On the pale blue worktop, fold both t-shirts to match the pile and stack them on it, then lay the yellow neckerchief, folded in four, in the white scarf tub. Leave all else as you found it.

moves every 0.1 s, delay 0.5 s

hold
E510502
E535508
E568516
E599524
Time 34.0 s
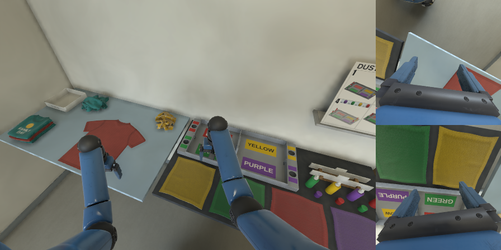C546 R532681368500600500400500507094e547639292 L410688349500600500400500507094e437652277 E504544

E618529
E620529
E604525
E574518
hold
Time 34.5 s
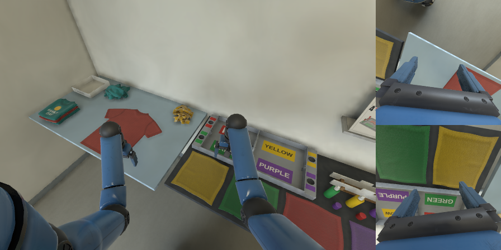C549 R565680358500600500405500531094e561638280 L442686368500600500405500530094e451651292 E518548

hold
hold
hold
hold
hold
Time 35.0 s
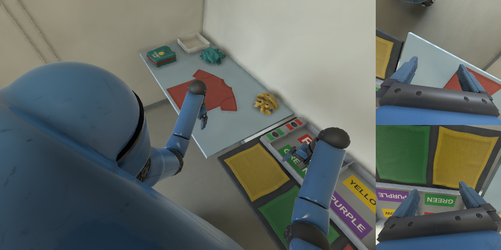C556 R622677312500600500432500573094e580635246 L519683381500600500432500573094e489648310 E547555

hold
B500501500
B501505499
B502510498
B504516497
B505521496
B506526494
R499500502 B507530493
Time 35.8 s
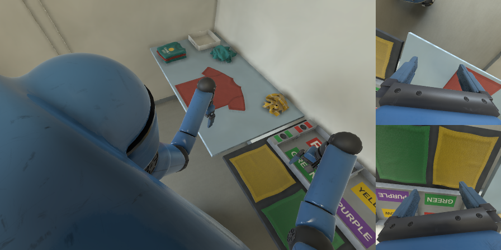C556 R623677310500600500433500575094e580635245 L522683381500600500433500574094e491648311 E548555

B508535493
B509539492
B510544491
L499500501 B511548490
B512551489
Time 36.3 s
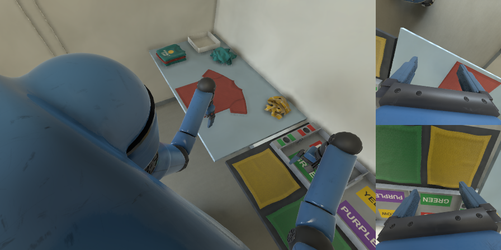C556 R623677309500600500433500575094e580635245 L522683381500600500433500574094e491648311 E548555

B513555488
B514558488
B514561487
B515563486
B515565486
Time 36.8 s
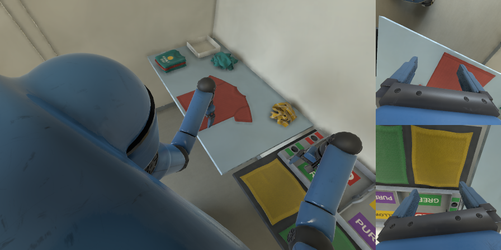C556 R623677310500600500433500575094e580635245 L522683381500600500433500574094e491648311 E548555

B516567486
B516568486
B516569485
B516570485
B517570485
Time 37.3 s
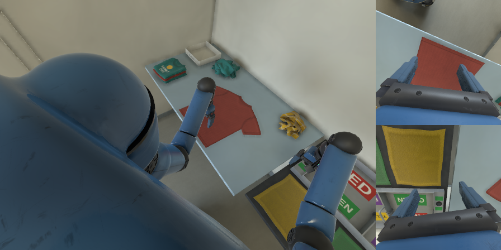C556 R623677310500600500433500575094e582635242 L522683381500600500433500574094e492648308 E548555

B517570485
B516569485
B516568486
B516567486
B516566486
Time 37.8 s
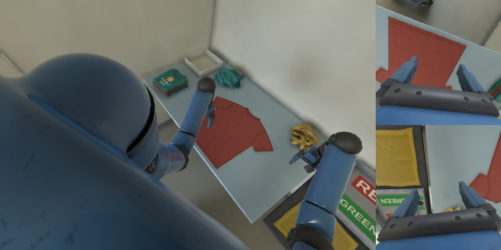C556 R623677310500600500433500575094e580635245 L522683381500600500433500574094e491648311 E548555

B515563487
B514560487
B513558488
B513555488
B512551489
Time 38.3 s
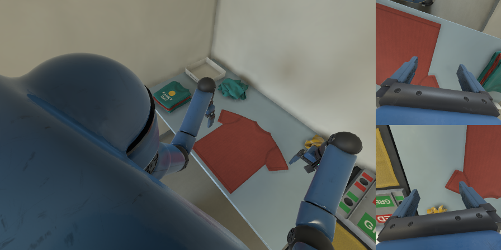C556 R623677309500600500433500575094e580635245 L522683380500600500433500574094e491648311 E548555

B511548490
B510544491
B509540492
B508535492
B507530493
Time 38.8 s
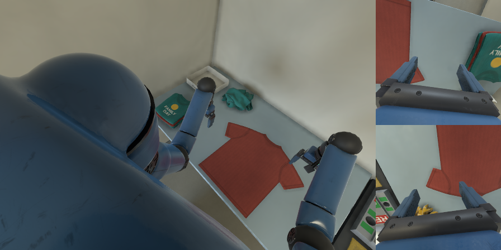C556 R623677309500600500433500575094e580635244 L522683380500600500433500574094e491648310 E548555

B506525495
B505521496
B503516497
B502510498
B501505499
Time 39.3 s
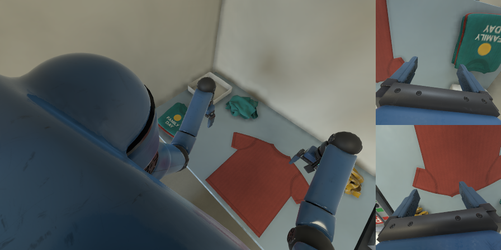C556 R623677309500600500433500575094e580635244 L522683380500600500433500574094e492648310 E548555

hold
hold
hold
hold
hold
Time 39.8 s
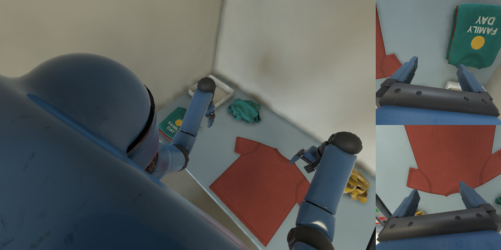C556 R623677309500600500433500575094e580635244 L522684380500600500433500574094e492648310 E548555

hold
E490501
E465502
E432505
E402507
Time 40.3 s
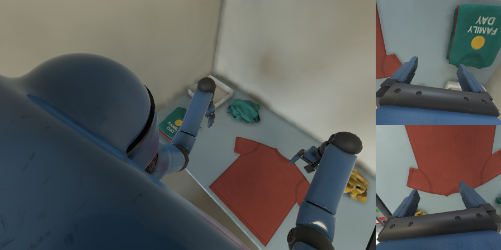C556 R623677310500600500433500575094e580635245 L522683381500600500433500574094e491648311 E548555

E384508
E384508
E401507
E434505
hold
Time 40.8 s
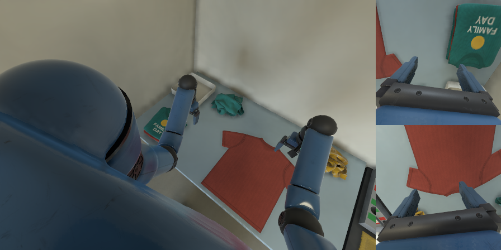C557 R607677330500600500421500562094e576635258 L495683382500600500421500561094e476648308 E538556

hold
hold
hold
hold
hold
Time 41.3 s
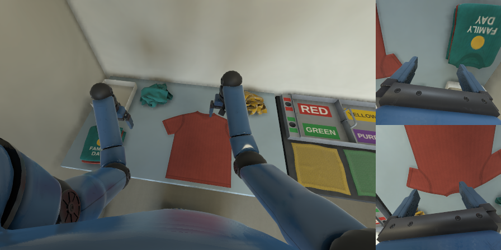C559 R540676369500600500401500512094e550634292 L417682356500600500401500512094e440647283 E507558

hold
B501505495
B503516482
B505531467
B507542456
B509549450
B510550448
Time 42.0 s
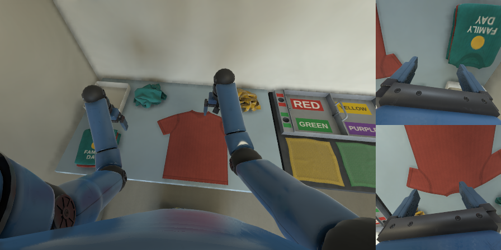C559 R537676370500600500401500511094e548634293 L415682355500600500401500511094e438647282 E506558

B509546452
B507537460
B504524473
B501509488
hold
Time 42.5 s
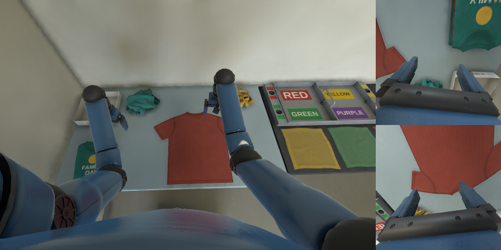C559 R538676370500600500401500511094e550634293 L415682355500600500401500511094e440647283 E506558

hold
hold
hold
hold
hold
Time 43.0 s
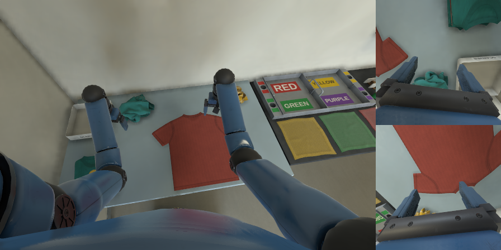C559 R538676370500600500401500511094e550634292 L415682355500600500401500511094e439647282 E506558

hold
hold
hold
hold
R500504500e500504500 L500504500e500504500
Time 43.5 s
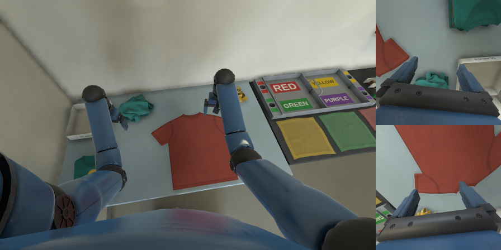C559 R538676370500600500401500511094e549634292 L415682355500600500401500511094e439647282 E506558

R499512500e500512500 L499513500e500512500
R499520500e500519500 L499520500e500519500
R500524500e500522500 L500524500e500521499
R500524500e500521499 L501524500e500521499
R500521500e500520500 L501521500e500520500
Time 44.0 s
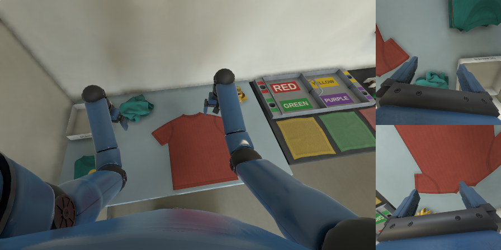C559 R537676370500600500401500511094e549634293 L415682355500600500401500511094e438647282 E506558

R500515500e500519501 L500515499e500519501
R500506500e500513501 Le499513502
hold
hold
L500500500
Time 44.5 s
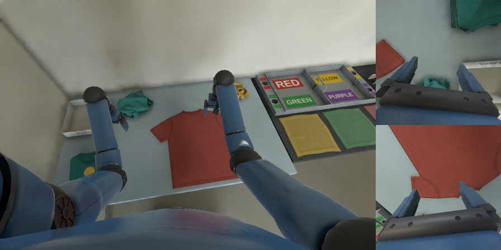C559 R537678370500600500401500511094e549633292 L415684355500600500401500511094e439646282 E506558

hold
R500501498500500500497 L501500500500500500497
R496502492501499500500 L504501502501499500500
R492502483502497500500 L508502504503497500491
R487503473502495500494 L513502506504495500500
